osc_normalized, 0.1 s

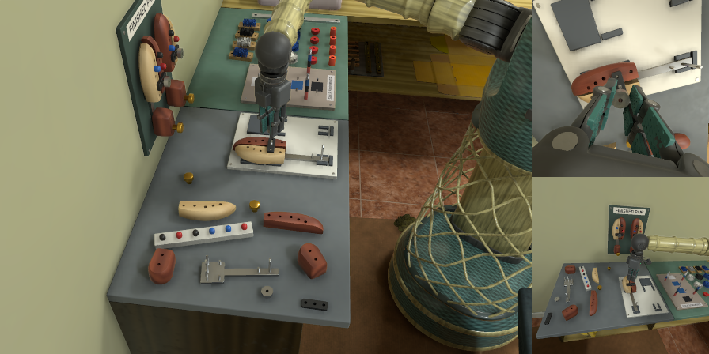R 576 -550 126, 0 1 -100, -5 100 1, 22. Base. Camera 1351 99 953, -53 -46 -71, -66 75 2

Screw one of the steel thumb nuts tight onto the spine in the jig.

[0.001, -0.001, -0.024, 0.000, 0.000, 0.000, 1.00, 0.000, 0.000, 0.000]
